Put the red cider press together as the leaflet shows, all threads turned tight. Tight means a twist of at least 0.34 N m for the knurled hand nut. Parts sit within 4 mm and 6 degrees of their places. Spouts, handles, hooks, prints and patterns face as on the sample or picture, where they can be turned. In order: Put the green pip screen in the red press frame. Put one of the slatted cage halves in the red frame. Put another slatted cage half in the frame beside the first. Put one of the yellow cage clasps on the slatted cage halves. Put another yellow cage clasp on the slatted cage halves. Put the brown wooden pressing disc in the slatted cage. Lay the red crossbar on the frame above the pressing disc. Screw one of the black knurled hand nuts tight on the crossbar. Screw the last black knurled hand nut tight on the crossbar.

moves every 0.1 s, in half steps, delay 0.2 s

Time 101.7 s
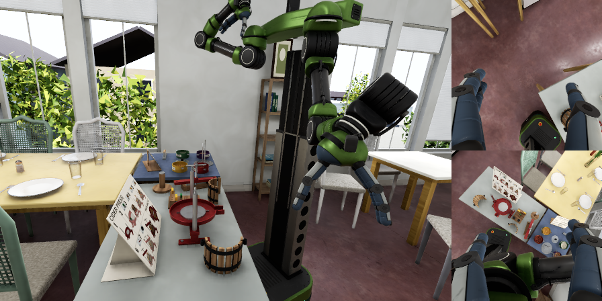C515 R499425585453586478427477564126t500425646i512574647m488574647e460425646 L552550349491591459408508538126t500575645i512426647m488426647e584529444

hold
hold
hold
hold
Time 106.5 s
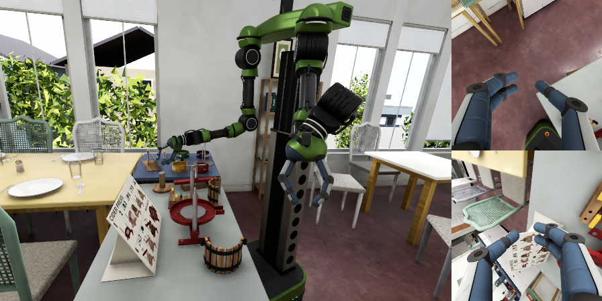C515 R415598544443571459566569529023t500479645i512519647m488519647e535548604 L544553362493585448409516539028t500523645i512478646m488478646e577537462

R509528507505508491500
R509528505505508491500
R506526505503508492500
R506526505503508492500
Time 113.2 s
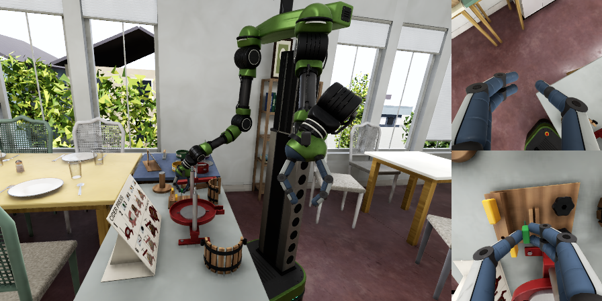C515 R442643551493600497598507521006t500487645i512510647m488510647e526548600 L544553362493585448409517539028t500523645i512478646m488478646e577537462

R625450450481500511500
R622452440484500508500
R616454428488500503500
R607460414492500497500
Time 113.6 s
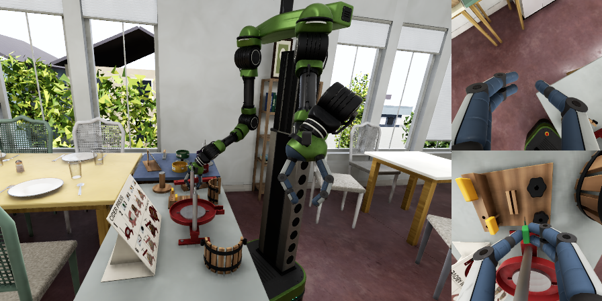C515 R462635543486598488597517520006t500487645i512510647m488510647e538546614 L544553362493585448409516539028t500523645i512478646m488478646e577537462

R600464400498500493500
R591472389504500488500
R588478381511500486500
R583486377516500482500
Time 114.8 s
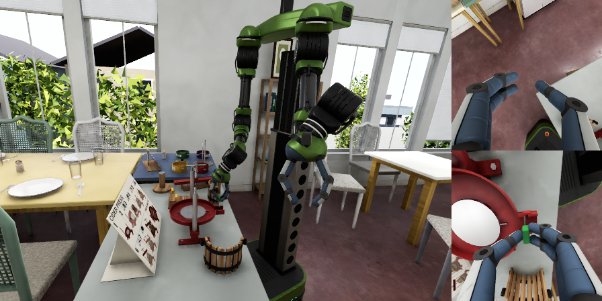C515 R497629502499600499598501520006t500487645i512510647m488510647e526547589 L544553362493585448409516539028t500523645i512478646m488478646e577537463

hold
hold
R500500500501500498500
R500502500501500496500
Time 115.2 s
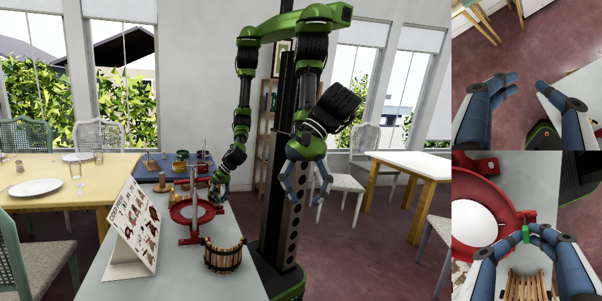C515 R497630502499600499598501520006t500487645i512510647m488510647e525547588 L544553362493585448409516539028t500523645i512478646m488478646e577537463

R500504500501500493500t500508497
R500506503501500493500
R500504503
hold
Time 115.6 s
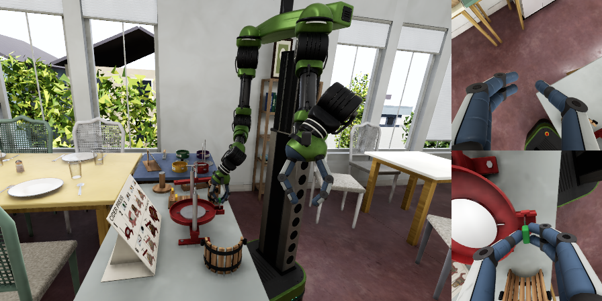C515 R497630502502600500598498520006t500487645i512510647m488510647e525547587 L544553362493585448409516539028t500523645i512478646m488478646e577537463

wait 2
R500500503500502500500
R500504503501502498500
R500506503
R500508503
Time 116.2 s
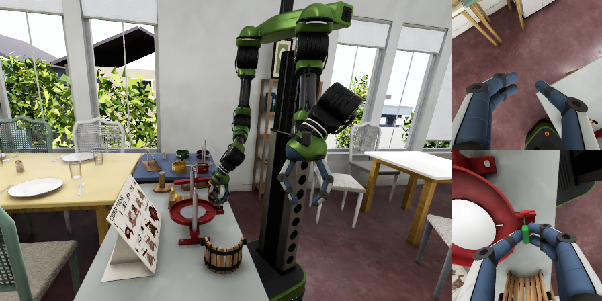C515 R497631502503600500598497519006t500487645i512510647m488510647e525547586 L544553362493585448409516539028t500523645i512478646m488478646e577537463

R500508503
R500508503
hold
hold
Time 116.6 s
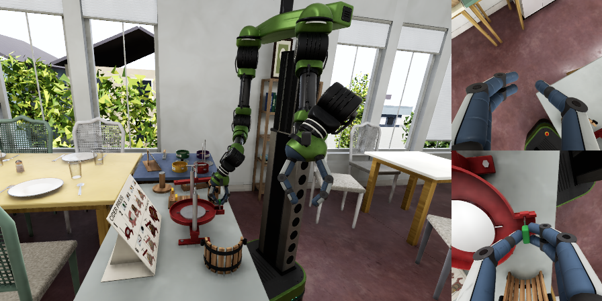C515 R497632502504600501598496519006t500487645i512510647m488510647e525547586 L544553362493585448409516539028t500523645i512478646m488478646e577537463

hold
hold
R500508503
R502516504
R503520502
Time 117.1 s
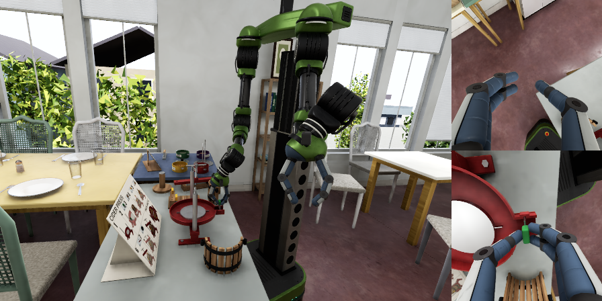C515 R497633502504600501598496519006t500487645i512510647m488510647e525547585 L544553362493585448409516539028t500523645i512478646m488478646e577537463

R502516501
R502510501
hold
R500502503
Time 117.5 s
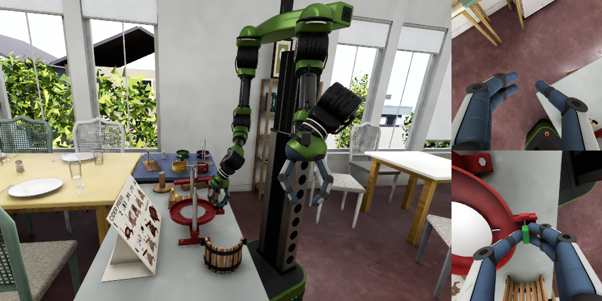C515 R497636502504600501598496519006t500487645i512510647m488510647e525547584 L544553362493585448409516539028t500523645i512478646m488478646e577537463

hold
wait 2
Rt500504498i500495498m500496498 L494514518500504500500
Rt500501500i500499500m500499500 L486532535502510501500
Rt500499500i500502500m500502500 L473558558503516502500
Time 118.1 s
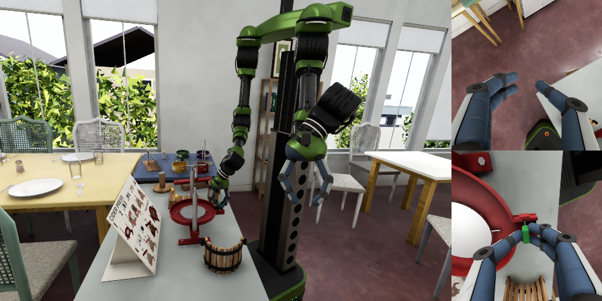C515 R497637502504600501598496519006t500487645i512510647m488510647e525547584 L544553362493585448409516539028t500523645i512478646m488478646e577537463

Rt500497500i500503500m500503500 L465576574503522502500
R500496503t500496500i500504500m500504500 L458592587504524501500
R500492503t500492500i500509500m500509500 L456600592504526501500
R500478503i500509500m500509500 L455602594504528501500
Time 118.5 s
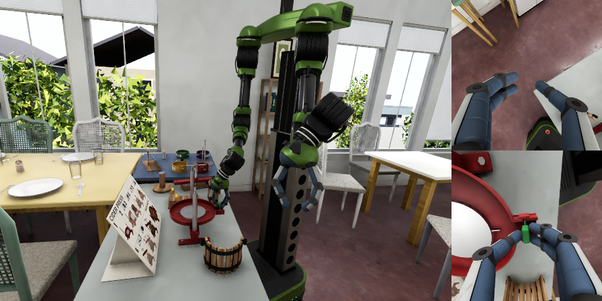C515 R497637502504600501598496519010t500485645i512512647m488512647e525547584 L540561369489586450412515545028t500523645i512478646m488478646e577540469

R499462504497500500500 L454604596504528501500
R489444514489500504500 L454602596503528500500
R474432533479500511500 L452602597503528500500
R450434558461500521500 L455602597502528501500
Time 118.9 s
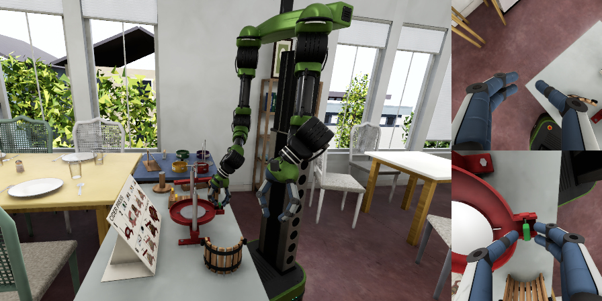C515 R497634502504600500598496519026t500478645i512520647m488521647e525547585 L533577383482587454420514558028t500523645i512478646m488478646e578545481

R433440577445500528500 L455602597503528502500
R432452581444500530500 L455604597505528504500
R442462571450500525500 L454602596505528504500
R463476547467500517500 L455604594506528505500
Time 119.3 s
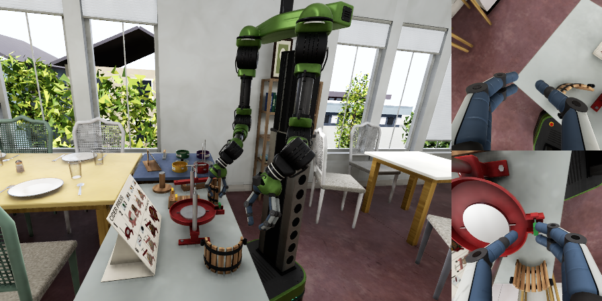C515 R489623510493598479598511518028t500477645i512522647m488522647e529548609 L524596400474588459431513571028t500523645i512478646m488478646e579547493

L454604591506528505500
L461602583508526506500
L465596574508524506500
L474580556506518505500
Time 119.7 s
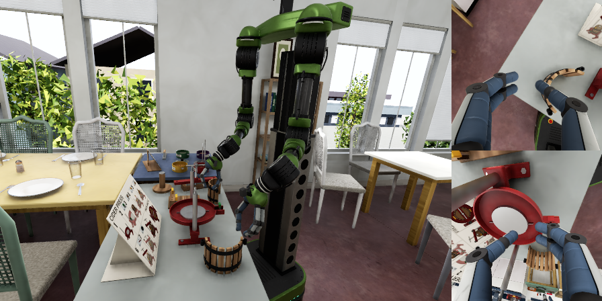C515 R483619517485592463596522515028t500477645i512522647m488522647e533546619 L517611413467588466441509580028t500523645i512478646m488478646e580548496

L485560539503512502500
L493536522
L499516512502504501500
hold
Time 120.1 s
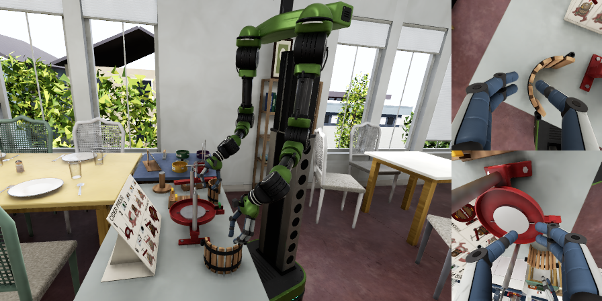C515 R482619517484591462596523515028t500477645i512522647m488522647e533546619 L512625423462588472450505586028t500523645i512478646m488478646e579548496

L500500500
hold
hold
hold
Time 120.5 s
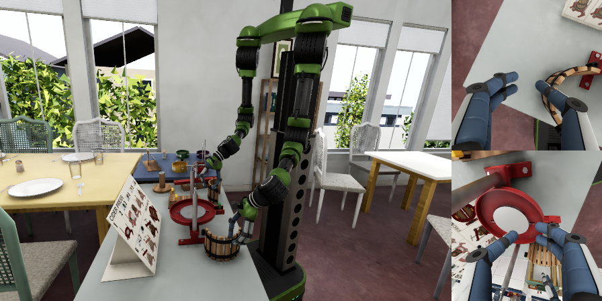C515 R482619517484591462596523515028t500477645i512522647m488522647e533546619 L512627424461588474451504587028t500523645i512478646m488478646e579547496

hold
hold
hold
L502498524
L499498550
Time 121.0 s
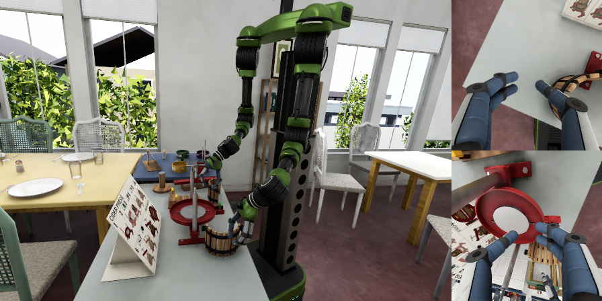C515 R482619517484591462596523515028t500477645i512522647m488522647e533546619 L512627424461588474451504587028t500523645i512478646m488478646e579547496

L497498586
L495496608
L495496610
L496496593499498502500
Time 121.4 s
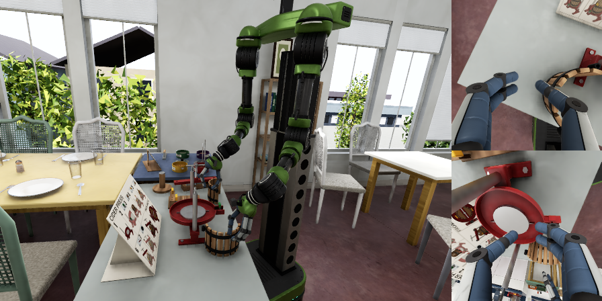C515 R482619517484591462596523515028t500477645i512522647m488522647e533546619 L511627434461588474451504587028t500523645i512478646m488478646e583548504

L499498560
hold
L501500511
hold
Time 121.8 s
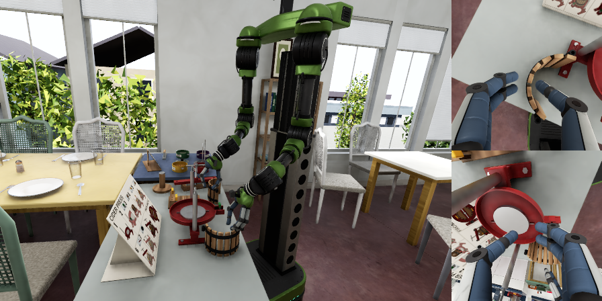C515 R482619517484591462596523515028t500477645i512522647m488522647e533546619 L510627446461588473451505587028t500523645i512478646m488478646e588548511

hold
hold
L502516501500502500500
L502534501
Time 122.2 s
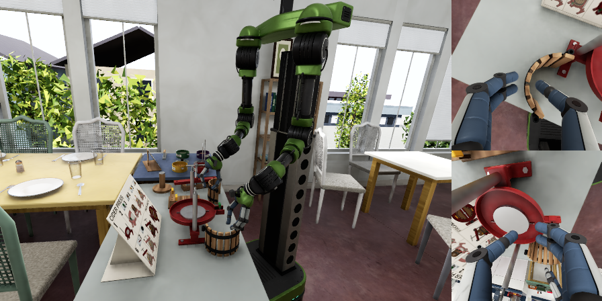C515 R482619517484591462596523515028t500477645i512522647m488522647e533546619 L510627446461588473451505587028t500523645i512478646m488478646e588548512

L502552501
L500560500
L500554500
L502544501
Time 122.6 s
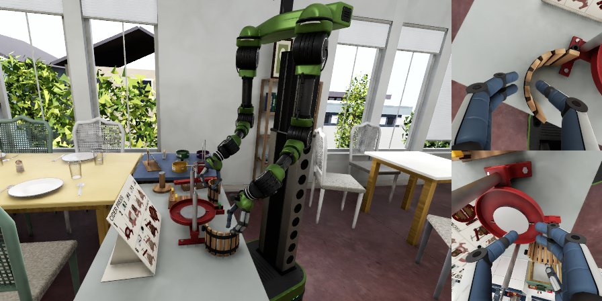C515 R482619517484591462596523515028t500477645i512522647m488522647e533546619 L510632447461588473451505587028t500523645i512478646m488478646e587548511

L502526501
hold
hold
hold
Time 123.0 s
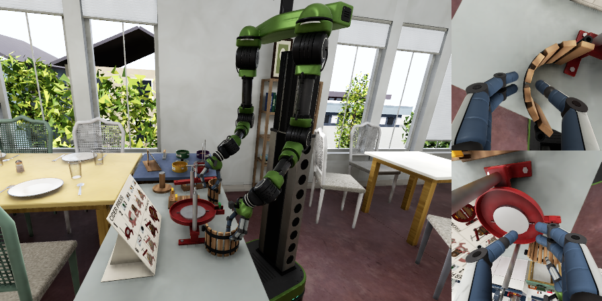C515 R482619517484591462596523515028t500477645i512522647m488522647e533546619 L510639446461588473451505587028t500523645i512478646m488478646e585548508

hold
L502500501
Lt500496500i500504500m500504500
Lt500495500i500505500m500505500
hold
Lt500495500i500505500m500505500
Lt500495500i500505500m500505500
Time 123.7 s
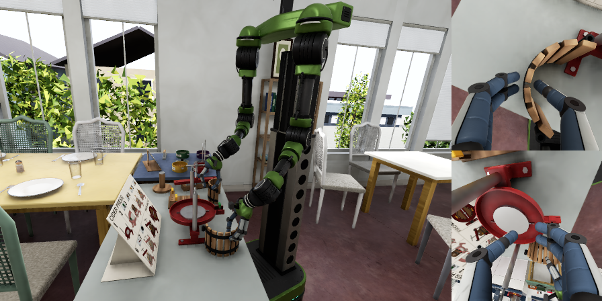C515 R482619517484591462596523515028t500477645i512522647m488522647e533546619 L510640446461588473451505587021t500519645i512481646m488481646e585548507

Li500505500m500505500
Lt500495500i500505500m500505500
Lt500495500i500505500m500505500
Lt500495500i500505500m500505500
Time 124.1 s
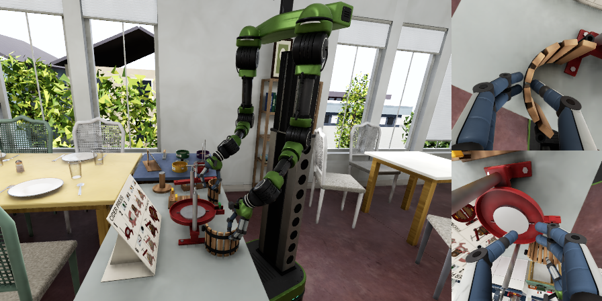C515 R482619517484591462596523515028t500477645i512522647m488522647e533546619 L510640446461588473451505587011t500514645i512486647m488486647e585548507

Lt500501500i500505500m500502500
Lt500488494i500509496m500509496
Lt500476487i500518491m500518491
L502498501t500467479i500524486m500525486
L502488501t500469480m500524487
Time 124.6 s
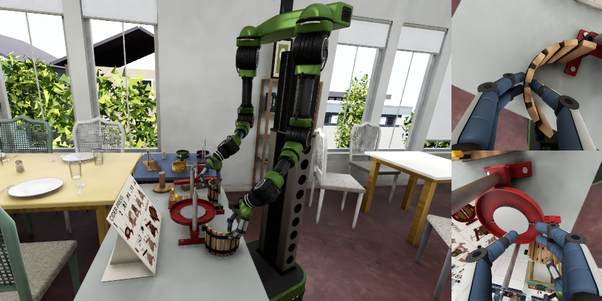C515 R482619517484591462596523515028t500477645i512522647m488522647e533546619 L510640446461588473451505587003t500511645i512491646m488490646e585548507

L502478501i500525486
L500468503m500525487
L500464503
L502470501
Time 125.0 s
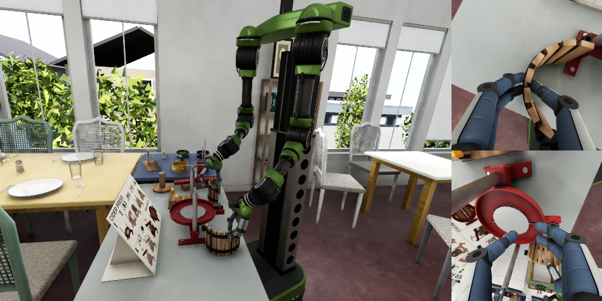C515 R482619517484591462596523515028t500477645i512522647m488522647e533546619 L510638446461588473451505587002t500510644i512491646m488491646e585548508

L502480501500500500500
hold
hold
hold
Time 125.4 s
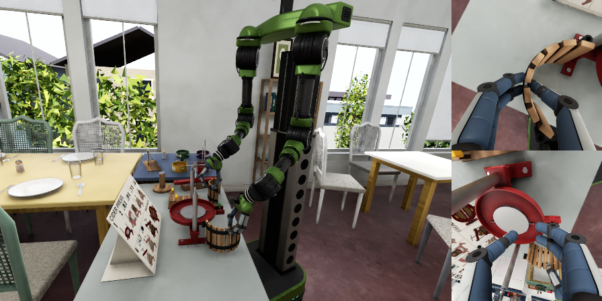C515 R482619517484591462596523515028t500477645i512522647m488522647e533546619 L510634446461588473451505587002t500510644i512491646m488491646e587548510

L503480512
L502460527500500503500
L503430545502498504500
L499408560502498507500
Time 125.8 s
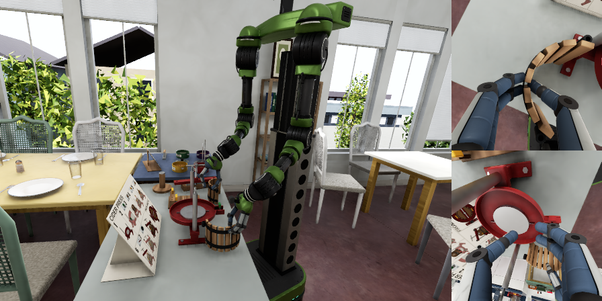C515 R482619517484591462596523515028t500477645i512522647m488522647e533546619 L510633447461588473451505587002t500510644i512491646m488491646e587548510

L488402574505498506500
L472408585505498506500
L449430592504496505500
L428454596
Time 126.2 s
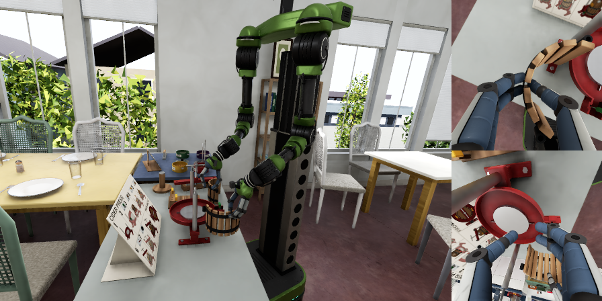C515 R482619517484591462596523515028t500477645i512522647m488522647e533546619 L509620456459588474450502587002t500510644i512491646m488491646e594547518

L408474593500494500500
L394486585500494500500
L383494569500492500500
L381500555500492500500
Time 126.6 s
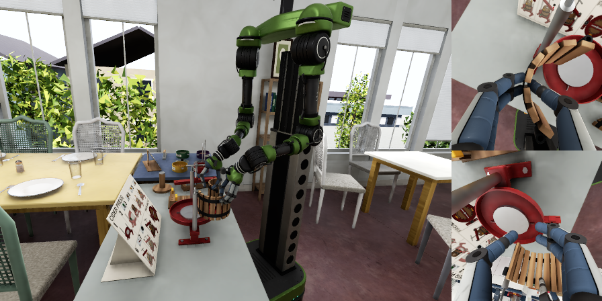C515 R482619517484591462596523515028t500477645i512522647m488522647e533546619 L498612471460588473448502585002t500510644i512491646m488491646e601546518

L395508537
L420516524500496503500
L452518513
L477516507500498503500
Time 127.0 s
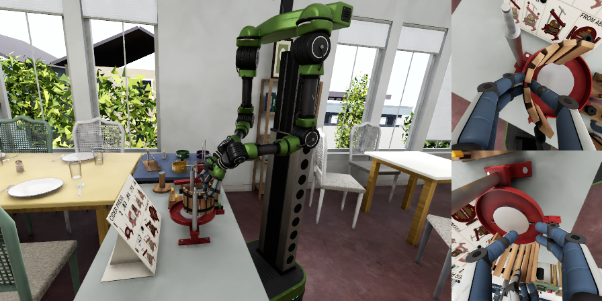C515 R482619517484591462596523515028t500477645i512522647m488522647e533546619 L478614479462588471444503583002t500510644i512491646m488491646e590548508

L493510502
hold
hold
L502498501
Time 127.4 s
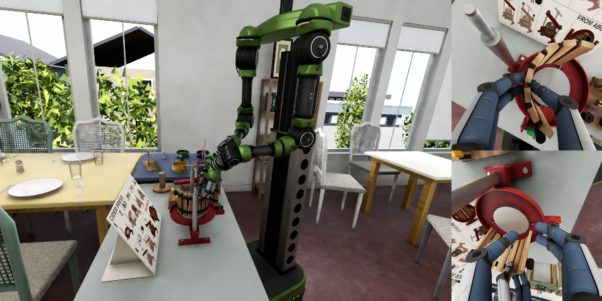C515 R482619517484591462596523515028t500477645i512522647m488522647e533546619 L475616480461588471444502582002t500510644i512491646m488491646e587548507

hold
Lt500471482
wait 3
L503496500
hold
hold
